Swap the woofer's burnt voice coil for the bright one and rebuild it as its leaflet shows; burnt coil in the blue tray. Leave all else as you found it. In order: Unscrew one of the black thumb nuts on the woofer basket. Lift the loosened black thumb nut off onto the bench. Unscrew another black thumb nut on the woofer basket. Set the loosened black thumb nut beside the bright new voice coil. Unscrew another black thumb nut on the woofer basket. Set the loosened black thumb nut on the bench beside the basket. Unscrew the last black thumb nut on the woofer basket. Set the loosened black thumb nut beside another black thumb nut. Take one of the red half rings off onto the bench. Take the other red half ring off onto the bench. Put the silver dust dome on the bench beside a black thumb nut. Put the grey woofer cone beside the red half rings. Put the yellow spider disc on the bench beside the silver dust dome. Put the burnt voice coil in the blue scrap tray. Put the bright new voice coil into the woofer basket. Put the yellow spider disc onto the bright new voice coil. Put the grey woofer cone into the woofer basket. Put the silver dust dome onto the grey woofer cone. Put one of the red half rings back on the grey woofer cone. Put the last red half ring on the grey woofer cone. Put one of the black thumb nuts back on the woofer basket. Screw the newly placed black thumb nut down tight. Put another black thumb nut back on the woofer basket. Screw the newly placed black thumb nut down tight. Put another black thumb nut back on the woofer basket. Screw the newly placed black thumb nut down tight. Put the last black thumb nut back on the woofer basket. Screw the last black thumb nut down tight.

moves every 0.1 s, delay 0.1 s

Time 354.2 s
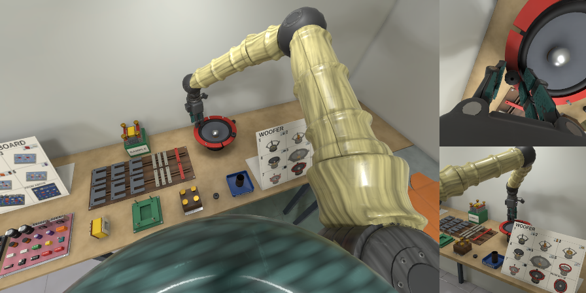C552 R467678428500600500559500419037e551550379 E481552

R499500499500521500500e496495499
R500500498500543500500
R500500499500551500500e489489498
R499500499500553500492
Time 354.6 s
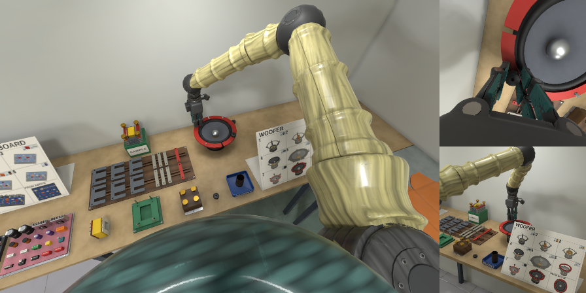C552 R467678428500600500528500404025e550549378 E481552

R499500499500554500500e485487497
R499500499500555500500
R499499500500555500500e482485496
R499499500500554500500
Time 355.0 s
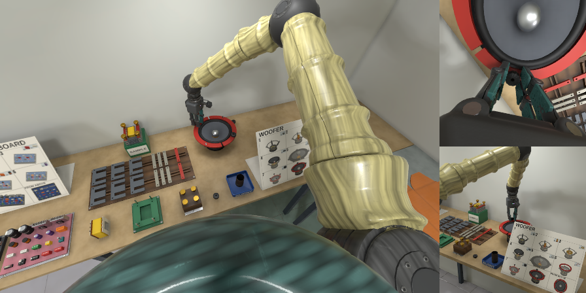C552 R467679428500600500440500420025e542542377 E481552

R499499500500554500500e480486495
R499499501500555500500
R499499501500555500500e477487494
R499499501500555500500
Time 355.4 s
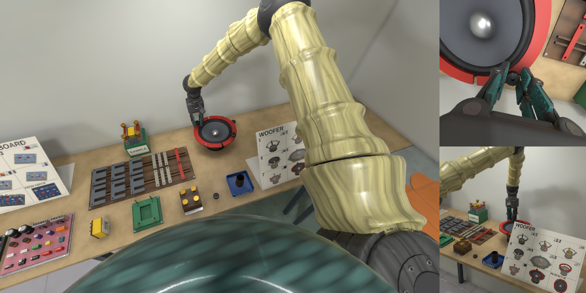C552 R467679428500600499402500481025e535537375 E481552

R499499501501555500500e475487492
R500499501501554500500
R500499501500554500500
R500499501500555500500
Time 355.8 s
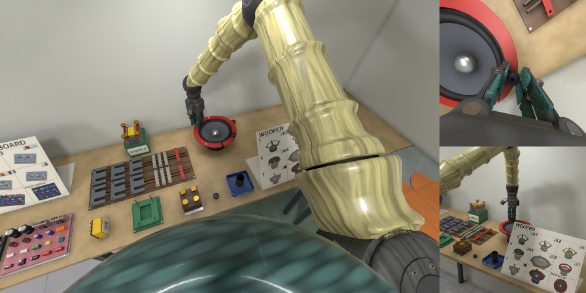C552 R467679428499600499420500560025e525531372 E481552

R500499501500555499500e469491489
R500499500500550499500
R501499500500543499500
R501499500500529499500
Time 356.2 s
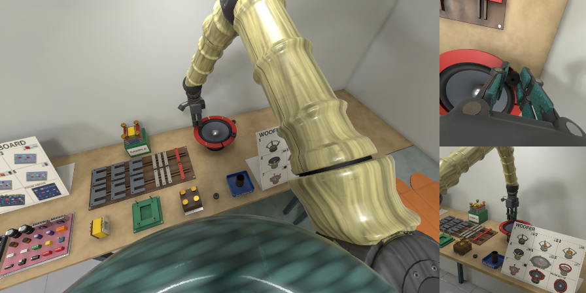C552 R467679428499600500486500599025e513528367 E481552

R501499500500512499500
hold
hold
R501499500500480500512e513502505
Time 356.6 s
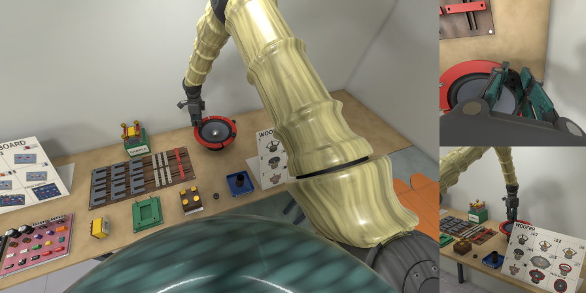C552 R467679428500600500504500600025e508527365 E481552

R500499499500460499500
R500499500500451500500e528505510
R500500500500447500500
R500500500500446500500e530510511
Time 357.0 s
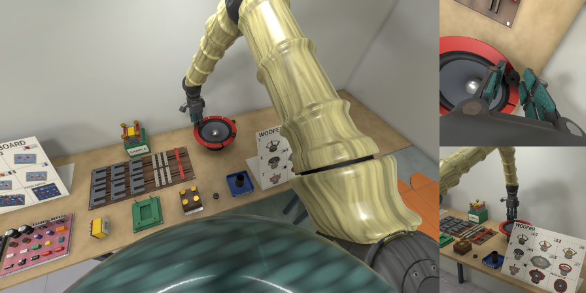C552 R467678428500600500448500585037e516528368 E481552

R499501499500445500500
R500500500500445500500e528512509
R501500500500446500500
R501500500500446500500e526514508
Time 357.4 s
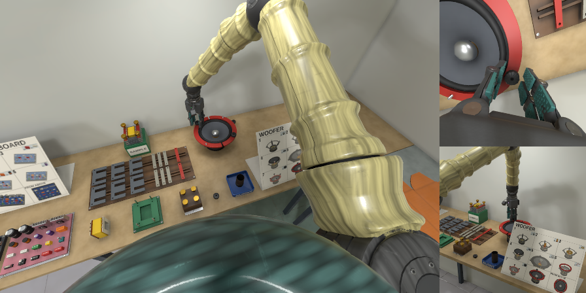C552 R467678428500600500402500518037e528533373 E481552

R500500499500446500500
R499500500500446500500e524516507
R499500499500445500500
R501500500500445500500
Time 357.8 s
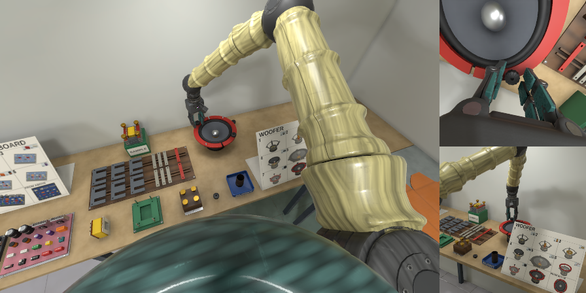C552 R467679428500600499420500440037e539539376 E481552

R501500500500446500500e518514504
R500500500501447500500e516514504
R500500500501448500500e515515504
R499500499500448500500
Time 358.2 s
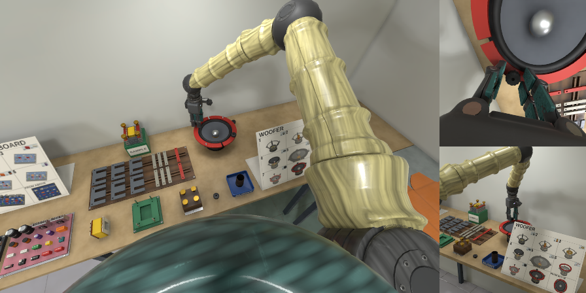C552 R467679428500600500491500400037e546545378 E481552

R500500499500449499500e512512502
R499500499500453500500
R500500500500461500482
R500499500500490500500e504502500
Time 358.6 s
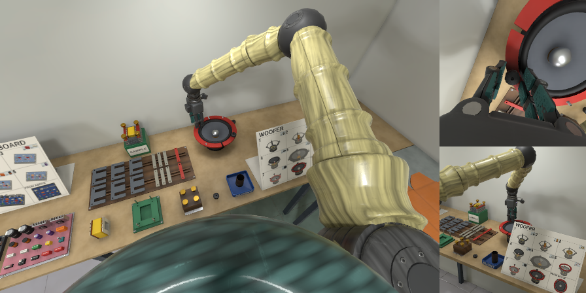C552 R467679428500600500560500420037e552551379 E481552

R499500499500523500500
R499500499500542500500
R499500499500549500500e489489498
R499500499500553500492
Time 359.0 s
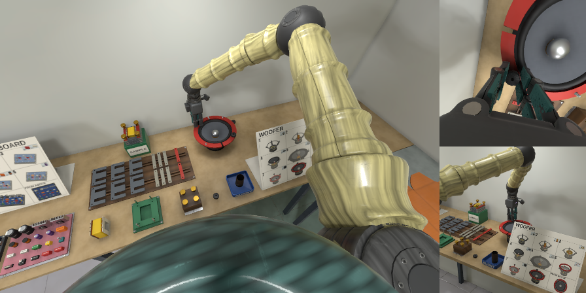C552 R467679428500600500528500404025e550549379 E481552

R499500500500554500500e487488497
R499499500500554500500
R499499500500553500500
R499499500500550500500e484487496
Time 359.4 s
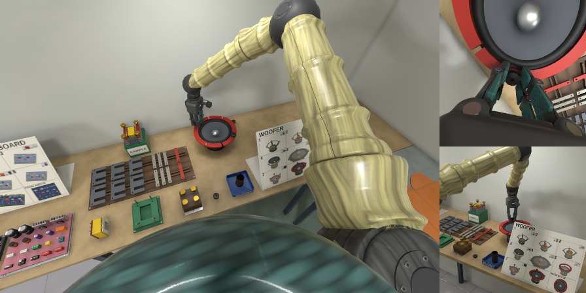C552 R467678428500600500449500414025e544544377 E481552

R499499500500546500500
R499499501500540500500
R499499501500534500500e487492497
R499499501501532500500
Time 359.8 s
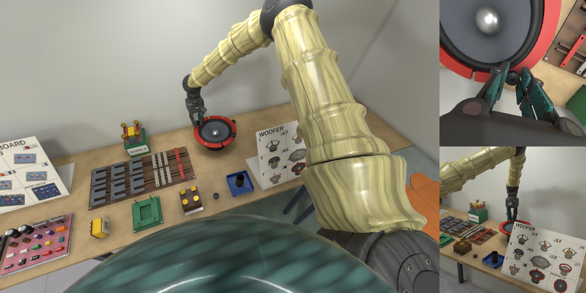C552 R467679428500600499407500464025e537538376 E481552

R499499501501531500500
R499499501501530500500
R499499501500530500500e489493496
R500499501500531500500
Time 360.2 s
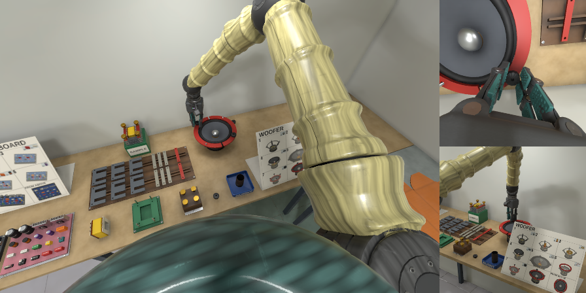C552 R467679428500600499401500510025e531535374 E481552

R500499501501531500500
R500499500501530500500
R499499500500530500500e487495496
R500499500500530500500
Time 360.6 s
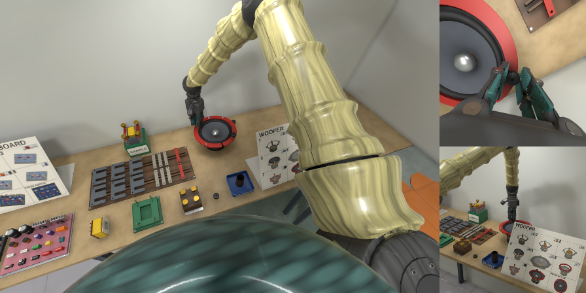C552 R467679428500600500416500554025e525532372 E481552

R500499500500530500500
R500499500501531500500
R500499500501531500500e485494494
R500499500500525500500
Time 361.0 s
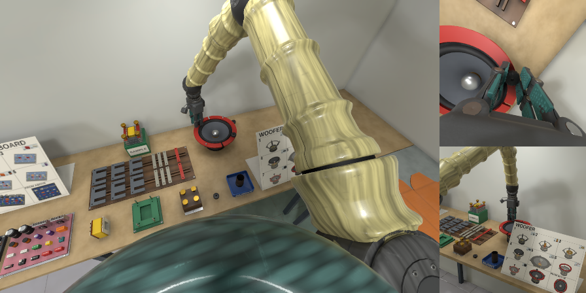C552 R467679428500600500449500586025e519529369 E481552

R499499499500516500500
R499499499500511500500
R499499499500510500500
R499499499500510500500
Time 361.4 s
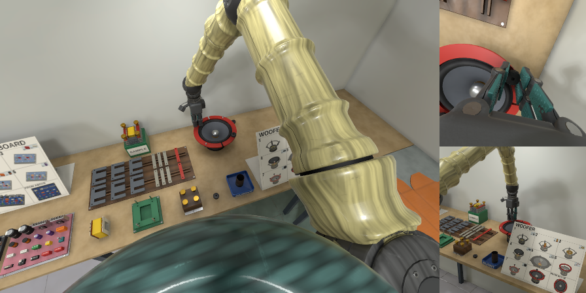C552 R467679428500600500472500596023e515528368 E481552

R499499499500510500500
R499499499500511500500
R499499499500511500500
R500500500500496500500
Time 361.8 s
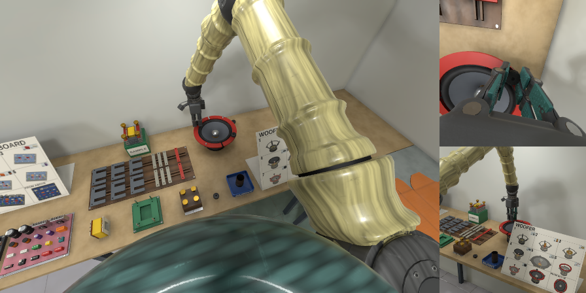C552 R467679428500600500486500599023e512527367 E481552

hold
hold
hold
R499500499
R499500499500499500514
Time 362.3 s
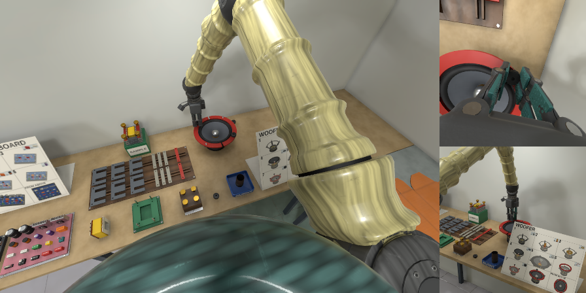C552 R467679428500600500482500598023e512528367 E481552

hold
hold
R500499500
R500494500
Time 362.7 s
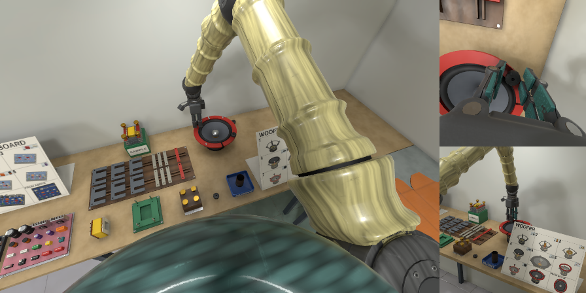C552 R467679428500600500481500598037e512528367 E481552

R500484500
R501473496
R503464488e509469489
R506466478500493500500
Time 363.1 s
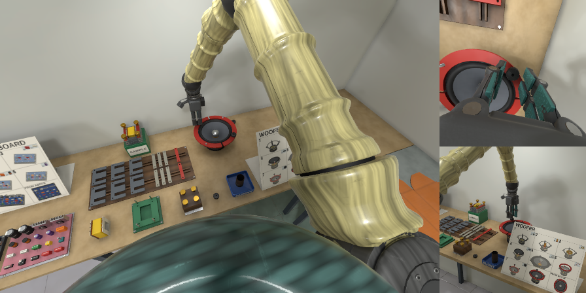C552 R467672427500600500481500598037e513522365 E481552

R509477467500482500500
R512490458500474500500
R513501453499471500500e517481493
R514508450499470499500e514487496
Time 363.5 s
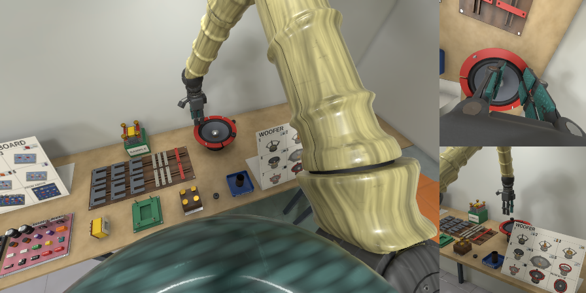C552 R471662414500600501458499591037e519508359 E481552

R514512449500471499500e508489496
R513512450500473500500e502490494
R513512449499473500500e498492494
R514512449499473499500e493493493
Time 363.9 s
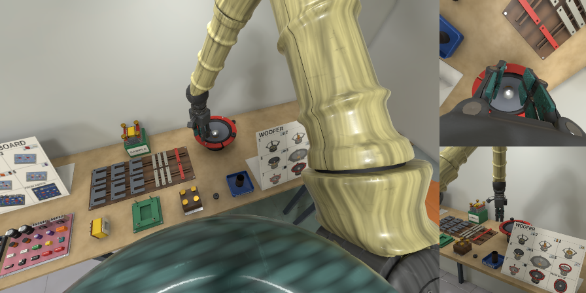C552 R479667389499600501420499560037e522501356 E481552

R514512450499473499500
R514512449499473500503
R514512449500474500500
R513512451500474499500
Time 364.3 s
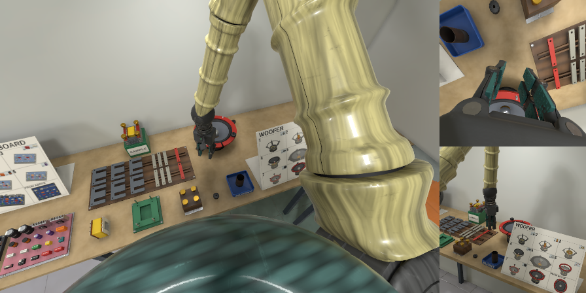C552 R484672369499600500404499528040e516499352 E481552

R511511455499475499500
R510510462499478500500
R507506479500488500500
R502502493
